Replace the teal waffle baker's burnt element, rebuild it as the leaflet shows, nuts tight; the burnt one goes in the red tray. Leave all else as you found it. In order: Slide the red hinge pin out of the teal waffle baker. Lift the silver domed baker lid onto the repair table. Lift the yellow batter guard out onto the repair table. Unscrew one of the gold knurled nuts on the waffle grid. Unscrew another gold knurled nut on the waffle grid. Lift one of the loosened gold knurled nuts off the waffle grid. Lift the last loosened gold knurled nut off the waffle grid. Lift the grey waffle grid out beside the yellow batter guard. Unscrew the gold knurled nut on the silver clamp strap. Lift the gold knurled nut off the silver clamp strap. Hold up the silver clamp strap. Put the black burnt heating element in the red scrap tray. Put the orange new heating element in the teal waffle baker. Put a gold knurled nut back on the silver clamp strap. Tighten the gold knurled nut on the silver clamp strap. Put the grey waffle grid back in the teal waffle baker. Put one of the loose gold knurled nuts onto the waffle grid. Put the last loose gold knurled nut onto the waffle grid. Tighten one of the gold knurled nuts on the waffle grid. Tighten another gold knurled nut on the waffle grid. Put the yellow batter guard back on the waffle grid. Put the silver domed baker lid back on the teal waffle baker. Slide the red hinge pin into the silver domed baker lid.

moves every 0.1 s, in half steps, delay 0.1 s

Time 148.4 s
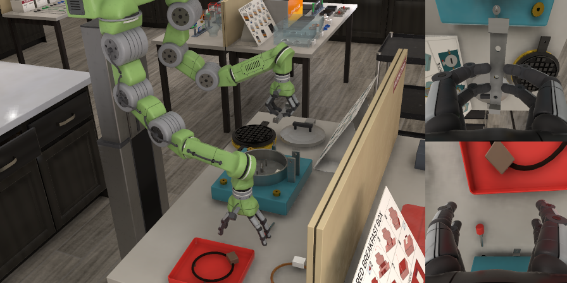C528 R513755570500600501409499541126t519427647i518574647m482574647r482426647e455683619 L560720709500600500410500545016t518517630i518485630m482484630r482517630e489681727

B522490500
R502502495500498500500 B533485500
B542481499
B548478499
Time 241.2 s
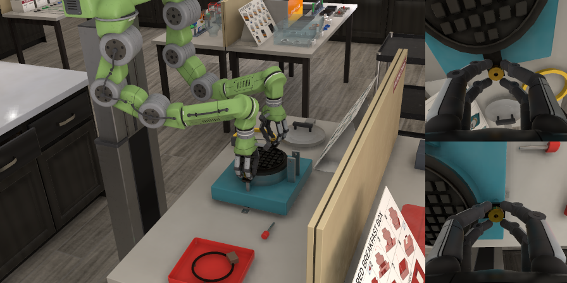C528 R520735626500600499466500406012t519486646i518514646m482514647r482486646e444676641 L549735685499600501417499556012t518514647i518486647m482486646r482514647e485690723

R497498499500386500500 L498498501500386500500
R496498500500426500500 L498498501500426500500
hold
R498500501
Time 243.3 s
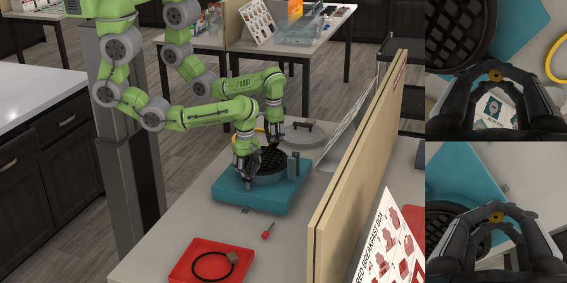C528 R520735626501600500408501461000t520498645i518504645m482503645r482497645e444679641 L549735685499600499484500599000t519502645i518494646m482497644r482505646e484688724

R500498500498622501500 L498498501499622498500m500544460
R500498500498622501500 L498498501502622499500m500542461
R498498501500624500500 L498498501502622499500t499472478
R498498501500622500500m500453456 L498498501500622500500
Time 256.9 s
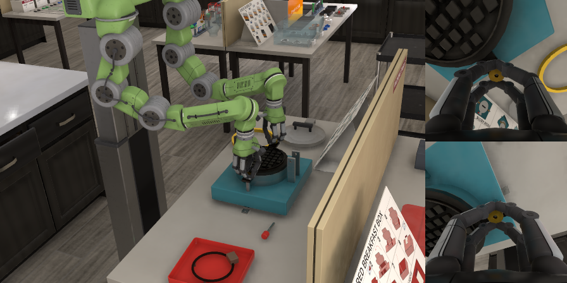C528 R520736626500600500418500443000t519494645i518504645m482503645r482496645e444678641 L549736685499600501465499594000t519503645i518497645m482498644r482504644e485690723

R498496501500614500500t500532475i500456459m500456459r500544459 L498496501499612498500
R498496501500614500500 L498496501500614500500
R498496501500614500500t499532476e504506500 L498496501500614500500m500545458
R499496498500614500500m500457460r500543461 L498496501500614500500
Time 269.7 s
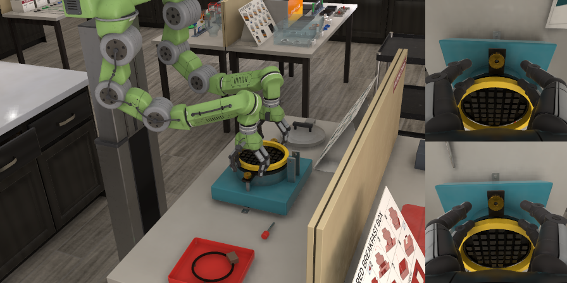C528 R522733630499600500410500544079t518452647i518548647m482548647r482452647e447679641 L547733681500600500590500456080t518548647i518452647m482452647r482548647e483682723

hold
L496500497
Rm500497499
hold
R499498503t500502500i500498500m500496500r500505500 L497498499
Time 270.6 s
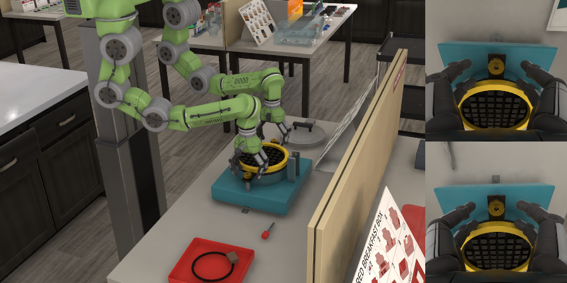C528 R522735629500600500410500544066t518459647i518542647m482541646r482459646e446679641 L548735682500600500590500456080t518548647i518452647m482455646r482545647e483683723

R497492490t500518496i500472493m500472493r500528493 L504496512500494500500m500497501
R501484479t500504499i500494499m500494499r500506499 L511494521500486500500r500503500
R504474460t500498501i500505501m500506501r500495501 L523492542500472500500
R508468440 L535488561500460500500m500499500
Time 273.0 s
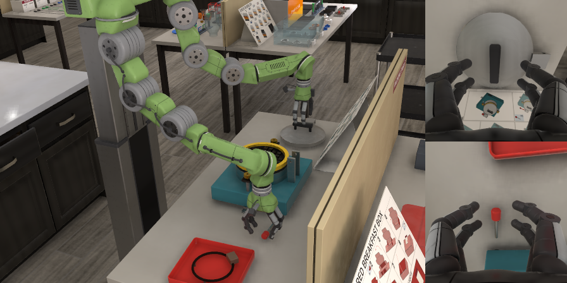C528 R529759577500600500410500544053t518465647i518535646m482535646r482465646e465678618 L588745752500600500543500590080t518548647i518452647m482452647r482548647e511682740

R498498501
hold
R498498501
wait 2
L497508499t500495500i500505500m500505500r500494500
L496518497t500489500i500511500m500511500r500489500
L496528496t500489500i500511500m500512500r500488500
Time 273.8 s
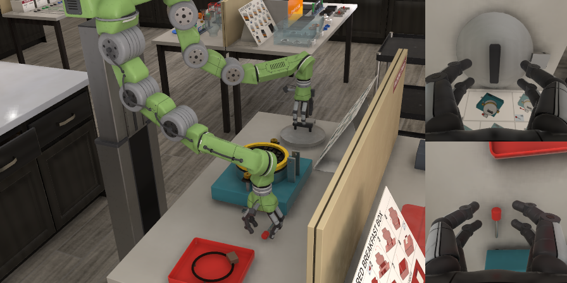C528 R529759578500600500410500544053t518465647i518535646m482535646r482465646e465678618 L588746752500600500543500590079t518547647i518453647m482453647r482547647e511682740

L497532495t500490500i500512500m500512500r500488500
L496528497t500489500i500512500m500512500r500488500
L497522499t500488500i500512500m500512500r500488500
L497512499t500488500i500513500m500512500r500488500
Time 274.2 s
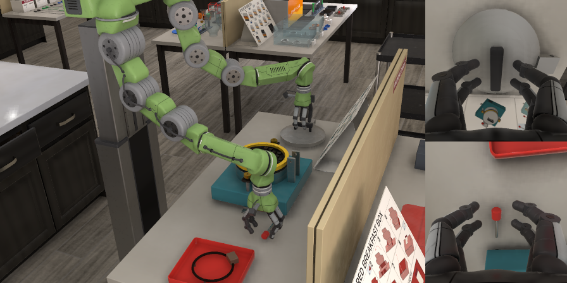C528 R529759578500600500410500544053t518465647i518535646m482535646r482465646e465678618 L588752751500600500543500590051t518533647i518466647m482467647r482533647e511684740

Lt500487500i500513500m500512500r500488500
Lt500489500i500512500m500512500r500488500
Lt500491497i500512496m500512496r500488496
Lt500482492i500526488m500526488r500475488
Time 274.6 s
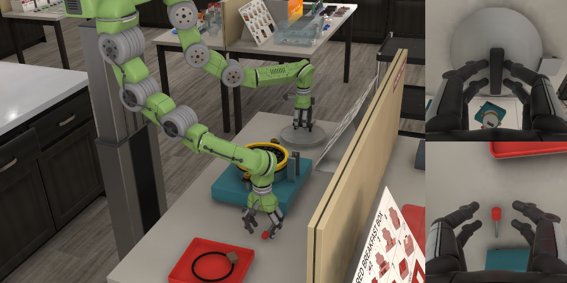C528 R529759578500600500410500544053t518465647i518535646m482535646r482465646e465678618 L588754751500600500543500590021t518518647i518481647m482481647r482519647e511684740

L497496499t500473485i500537478m500537478r500464479
L497484499t500472484i500538477m500538477r500463477
R497498499 L496468497500502500500t500471484i500538476m500538476r500462477
L492440488500506500500m500539476r500462476
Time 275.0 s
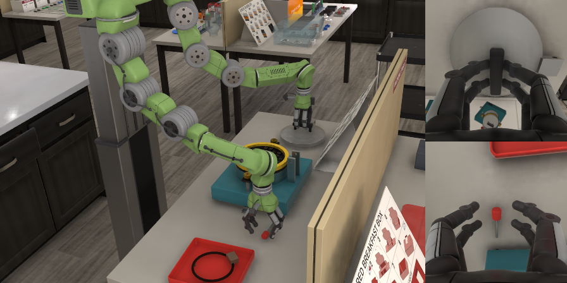C528 R529759578500600500410500544053t518465647i518535646m482535646r482465646e465678618 L587754751500600500543500590015t518516646i518484646m482484646r482516645e511684739

L483422475500512500500i500539475
L472412453502522499500
L462414434502530499500
L456422421500536500500
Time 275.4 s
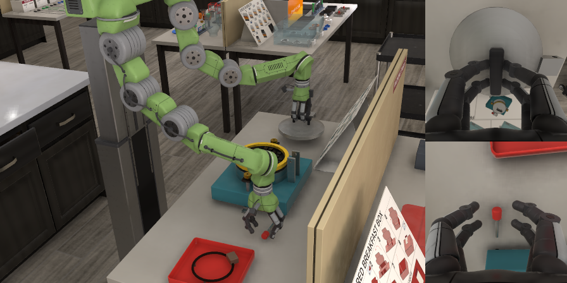C528 R529759578500600500410500544053t518465647i518535646m482535646r482465646e465678618 L585741746500600500551500586015t518516646i518484646m482484646r482516645e507683737

L454428420498538501500e470480475
L456428421498538501500e472474476
L455430419500538500500e475472477
L454432420501538502500e475472477
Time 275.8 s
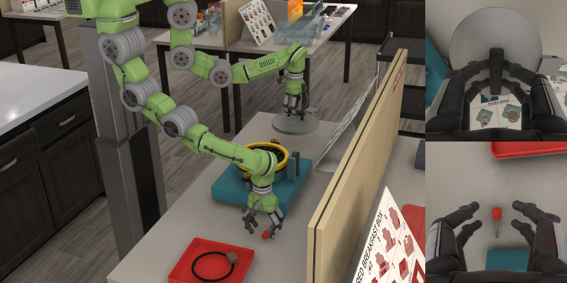C528 R529759577500600500410500544053t518465647i518535646m482535646r482465646e465678618 L576727730501600500572500570015t518516646i518484646m482484646r482516645e499680732

L453436419501540502500e478470478
L450442413498542501500e478470478
L448452410498542501500e474466479
L447462408500544500500e475466481
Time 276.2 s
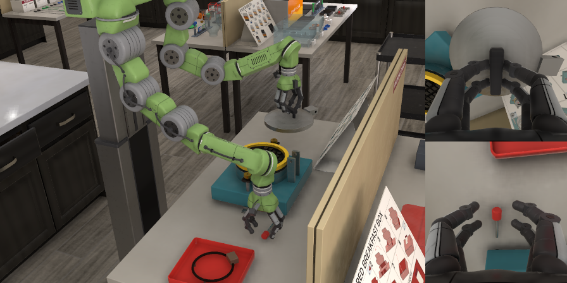C528 R529759578500600500410500544053t518465647i518535646m482535646r482465646e465678618 L568717715501600501587499550015t518516646i518484646m482484646r482516645e493675728

L444470405500546500500e479472479
L444474405499546503500e483480479
L445474407498544501500e489482479
L445476407498544501500e493484477
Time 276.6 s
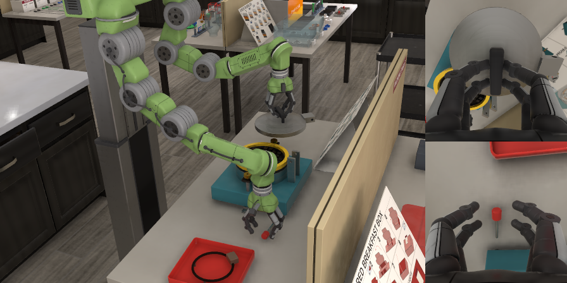C528 R529759577500600500410500544053t518465647i518535646m482535646r482465646e465678618 L555710693500600501599500516015t518516646i518484646m482484646r482516645e488670724

L445480407500546500500e496486473
L444488405500546500500e498490470
L446496406498544501500e500496469
L449506416498540501500e498500470
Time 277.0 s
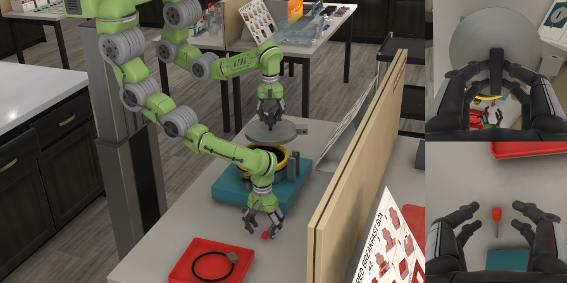C528 R529759577500600500410500544053t518465647i518535646m482535646r482465646e465678618 L544708673500600501599500483015t518516646i518484646m482484646r482516645e486668718

L457508428497536499500e497502472
L468506449497526499500
L480500470498516501500
L489496487
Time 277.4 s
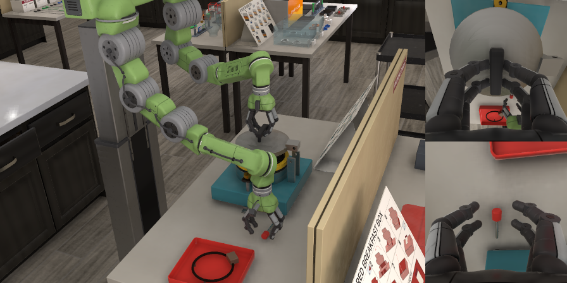C528 R529759577500600500410500544053t518465647i518535646m482535646r482465646e465678618 L535710657500600501591500459015t518516646i518484646m482484645r482516645e485668713

hold
hold
hold
L499494503499500498500
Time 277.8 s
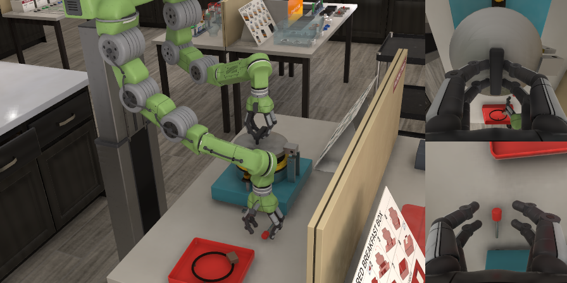C528 R529759577500600500410500544053t518465647i518535646m482535646r482465646e465678618 L534711655500600500590501456015t518516646i518484646m482484646r482516645e486668712

L499494503497500499500
L501496506488500504500
L503500510481502507500
L504504513478502509500
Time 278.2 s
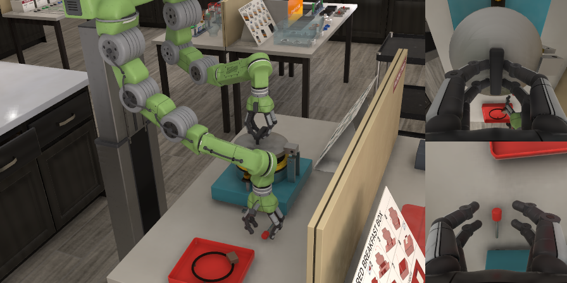C528 R529759577500600500410500544053t518465647i518535646m482535646r482465646e465678618 L535711656499600497590500456015t518516646i518484646m482484645r482516645e485669713

L503504514478500509500
L501502511
L501500506
L501496506
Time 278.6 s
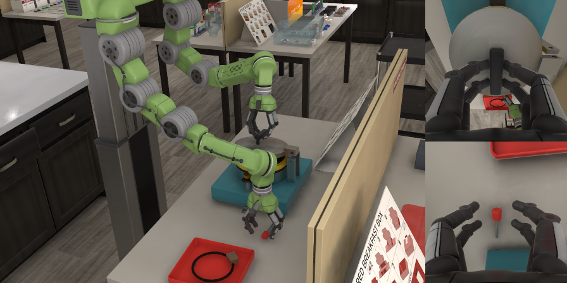C528 R529759577500600500410500544053t518465647i518535646m482535646r482465646e465678618 L535713657493598484590499456015t518516646i518484646m482484646r482516645e485674717

L503494510
hold
L498496505502500499500
L496502500509498496500
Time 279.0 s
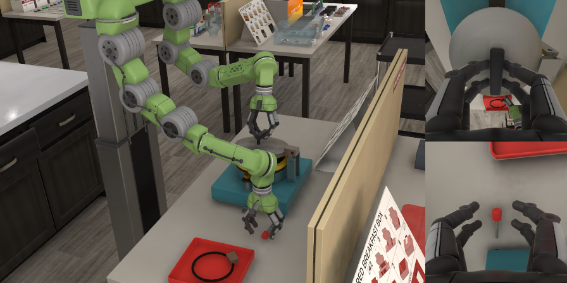C528 R529759577500600500410500544053t518465647i518535646m482535646r482465646e465678618 L536714658493598484590499455015t518516646i518485646m482484646r482515645e485674718

L495506494515498490500
L492510488519498488500
L491512487520500490500
L491512491513500494500
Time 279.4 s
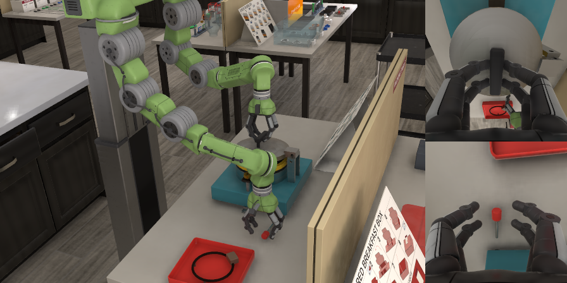C528 R529759577500600500410500544053t518465647i518535646m482535646r482465646e465678618 L535716657498600493589498455015t518516646i518485646m482484646r482515645e485673715

L494508496
L496502502
hold
hold
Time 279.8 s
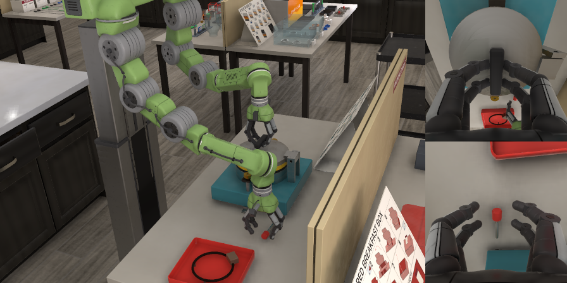C528 R529759577500600500410500544053t518465647i518535646m482535646r482465646e465678618 L535719656501600499589499455015t518516646i518484646m482484646r482515645e485674713

hold
R497506504t500503500i500497500m500498500r500502500 L498496501t500478489i500531484m500531484r500470484
R496514504500502500500t500505500i500495500m500495500r500504500 Lt500492497i500511496m500511496r500489496
R496522504t500505500 Lt500501500i500500501m500500501r500501500
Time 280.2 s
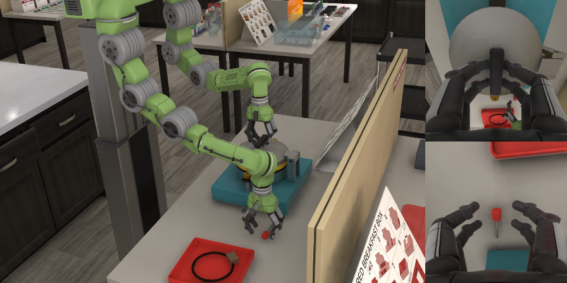C528 R529759577500600500410500544053t518466647i518534646m482535646r482466646e465678618 L535720656501600499589499455015t518516646i518484646m482484646r482515645e485674713

R496528502t500505500i500495500m500495500r500504500 L498496505t500501500i500499500m500499500r500501500
R498526501t500505500i500495500m500496500r500504500 L504496512t500501500i500499500m500499500r500501500
R498518501t500505500i500495500m500496500r500504500 L511498526t500501499i500498499m500498499r500501499
Rt500505500i500495500m500496500r500504500e505494497 L521502550t500505499i500494499m500495499r500505499
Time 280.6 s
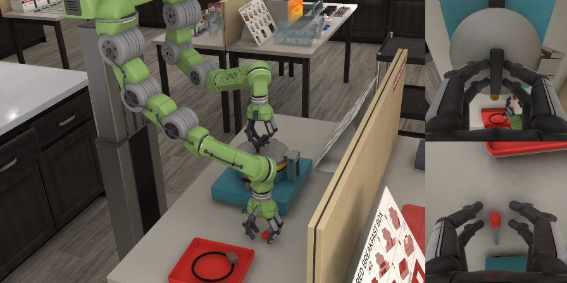C528 R529765578500600500411500545040t518472647i518528646m482530646r482470646e466679617 L535719656501600498589498455020t518518646i518482647m482482647r482518646e485674714

Rt500505500i500495500m500496500r500504500 L531502572t500512500i500487499m500487499r500511500
R499496503t500505500i500495500m500496500r500504500 L538502586503500501500t500516501i500483500m500483500r500517501
Rt500505500i500495500m500496500r500504500 L544502592t500518501i500482501m500481501r500519501
Rt500505500i500495500m500496500r500504500 L546502596t500519501i500482501m500482501r500520501
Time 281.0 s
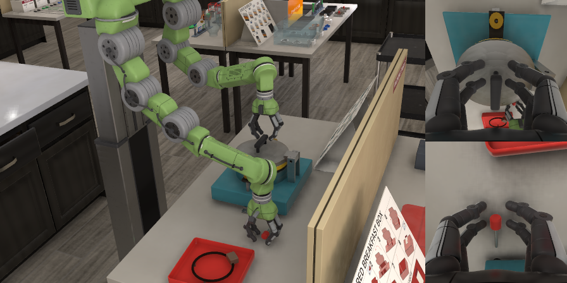C528 R529766578500600500411500545028t518478647i518523646m482525646r482475646e467678617 L541719669501600499589499455042t518529646i518471646m482471646r482527646e484674719

Rt500505500i500495500m500496500r500504500 L546502596i500486500m500487500
Rt500505500i500495500m500496500r500504500 L544502597m500492500r500509500
Rt500505500i500495500m500496500r500504500 L546502596i500496500
Rt500505500i500495500m500496500r500504500 L542502589
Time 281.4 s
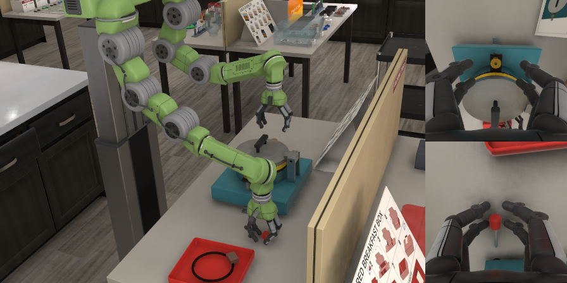C528 R529766578500600500411500545016t518485647i518517646m482520646r482479646e467678617 L551720689500600499589499455078t518547647i518453646m482454647r482546647e484673725

Rt500505500i500495500m500496500r500504500 L537500578
Rt500505500i500495500m500496500r500504500 L526500556
Rt500505500i500495500m500501500r500499500 L515500535
Rt500505500i500495500m500501500 L505500515
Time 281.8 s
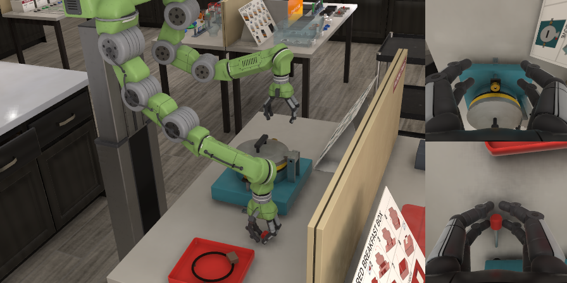C528 R529766578500600500411500545004t518491647i518511647m482517647r482482647e467678617 L559720705500600499589499455080t518548647i518452647m482452647r482548647e486672728

Ri500495500 L501498506
Rt500503498i500495498m500494498r500506498
Rt500516491i500477487m500476489r500525490
Rt500511494i500484492m500483494r500517494
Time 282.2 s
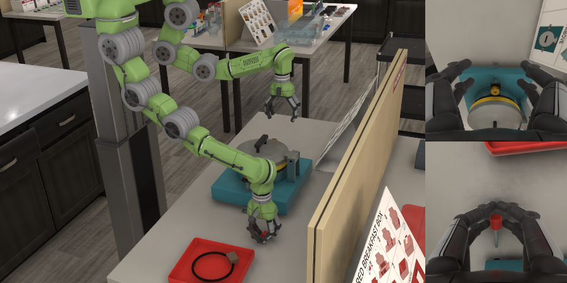C528 R529766578500600500411500545000t518494647i518508647m482518646r482481646e467678617 L560720707500600499589499455080t518548647i518452647m482452647r482548647e487672728

Rt500503499i500496498m500495499r500505499
Rt500502499
Rt500502499i500497499
hold
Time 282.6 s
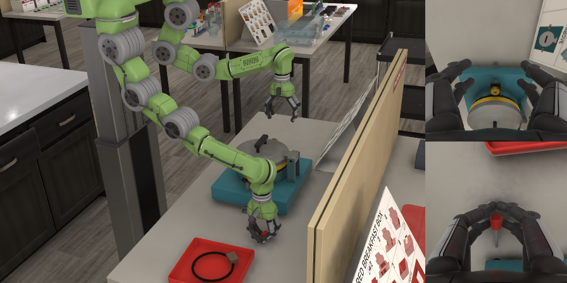C528 R529766578500600500411500545000t518495646i518507646m482517646r482483646e467678617 L560720707500600500589499455080t518548647i518452647m482452647r482548647e487672728

hold
R498488501i500496498
R498474501t500502499
R498456501
R496444502
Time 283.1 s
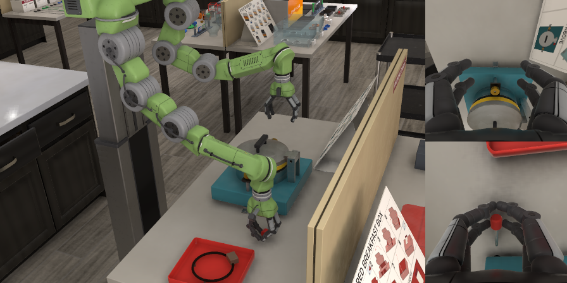C528 R529764578500600500411500545000t518495646i518507646m482517646r482483646e466678618 L560720707500600500589499455080t518548647i518452647m482452647r482548647e487672728

R498450501
R498466501
R498482501
R500492500
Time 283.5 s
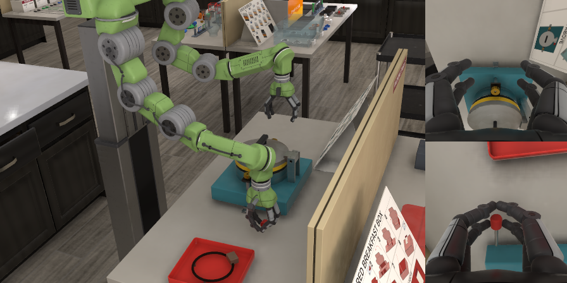C528 R529754578501600500411501545000t518494646i518507646m482517646r482483646e464677619 L560720707500600500589499455080t518548647i518452647m482452647r482548647e487672728

hold
hold
hold
R502488508
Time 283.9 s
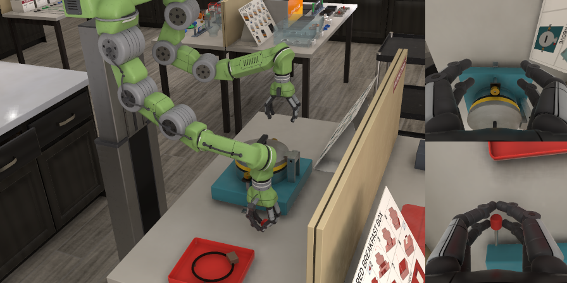C528 R529754578500600500411500545000t518494646i518507646m482517646r482483646e464677619 L560720707500600500589499455080t518548647i518452647m482452647r482548647e487672728

R505476515i500497499
R514460529504500498500
R522448545505500497500
R530444561507498496500
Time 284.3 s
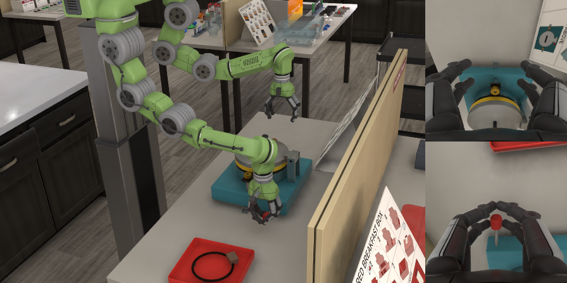C528 R530749581501600501411500545000t518494646i518507646m482517646r482483646e464676620 L560720707500600500589499455080t518548647i518452647m482452647r482548647e487672728

R536446572510498497500i500497498
R541450578510498497500
R542454580511500495500
R539458574511500495500
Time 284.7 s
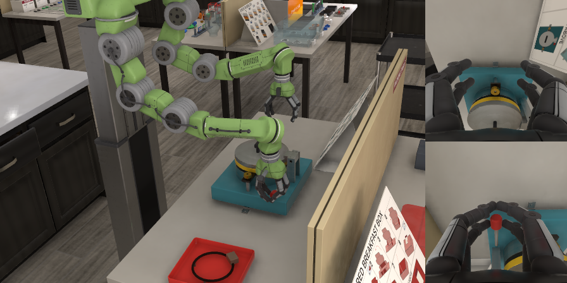C528 R538738595503600506410500544000t518495646i518508646m482517646r482483646e466674624 L560720707500600500589499455080t518548647i518452647m482452647r482548647e487672728

R532464564509498496500
R523472547507498496500
R514482529
R506490513
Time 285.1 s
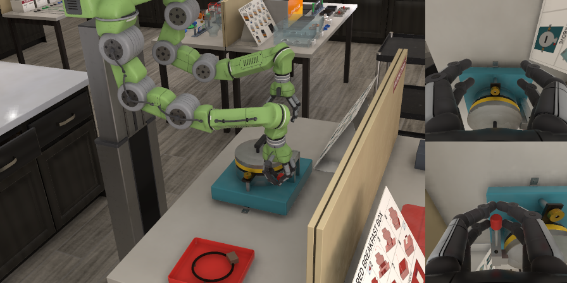C528 R546730609506599512410500543000t518495646i518508646m482517646r482483646e469672628 L560720707500600500589499455080t518548647i518452647m482452647r482548647e487672728

hold
Ri500496499
hold
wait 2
R500500509
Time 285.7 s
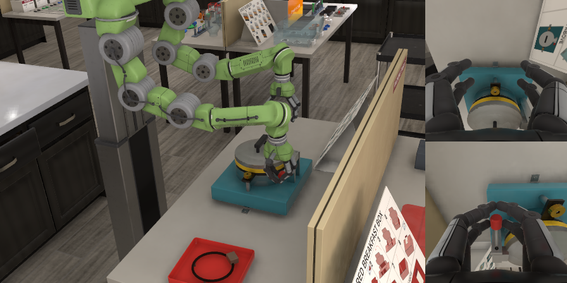C528 R547730610506599513410500543000t518495646i518508646m482517646r482483646e470671628 L560720707500600500589499455080t518548647i518452647m482452647r482548647e487672728

R504500516502500499500
R508498521
R508498521
R509498522
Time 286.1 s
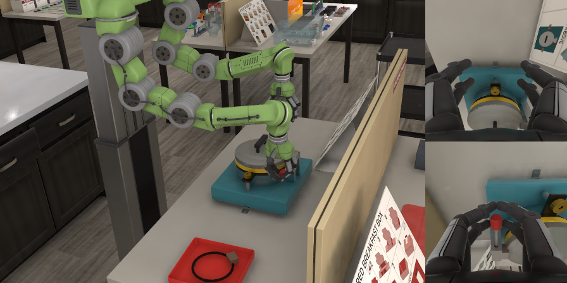C528 R548730614507599514410500543000t518495646i518508646m482517646r482483646e470671629 L560720707500600500589499455080t518548647i518452647m482452647r482548647e487672728

R510498524
R512498528
R513498530
R513498531
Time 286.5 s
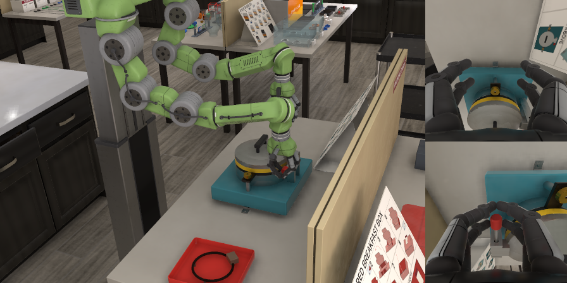C528 R551730619507599514410500543000t518495646i518508646m482517646r482483646e472671631 L560720707500600500589499455080t518548647i518452647m482452647r482548647e487672728

R513498531
R513498531
R513498534
R511498530
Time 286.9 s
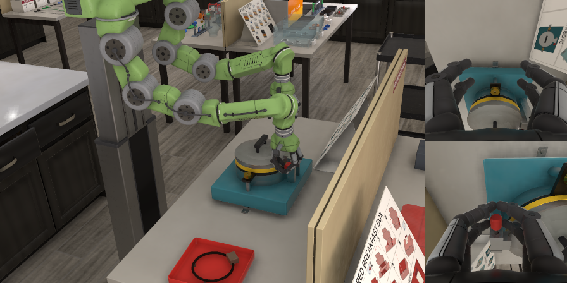C528 R554730625506599514410500543000t518495646i518508646m482517646r482483646e474671633 L560720707500600500589499455080t518548647i518452647m482452647r482548647e487672728

R510498524
R504498512
hold
hold
